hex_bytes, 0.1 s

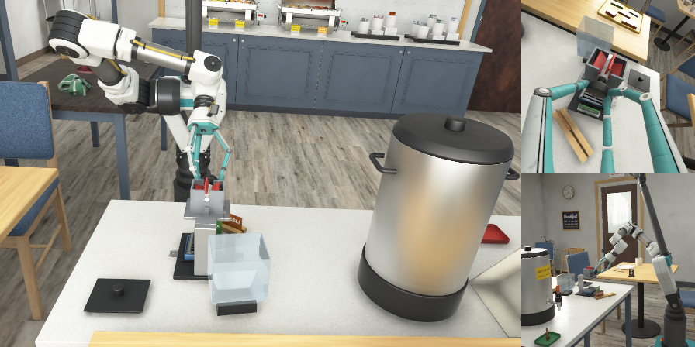R -117 510 959, 5 69 -72, -99 10 3, 28, tips 0 -49 201, 7 1 200, -5 1 200. Base. Camera 700, 3 45 89, 100 -8 0

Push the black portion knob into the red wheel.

7FA8018178937EA883ECC800800800800800800800800800800800800
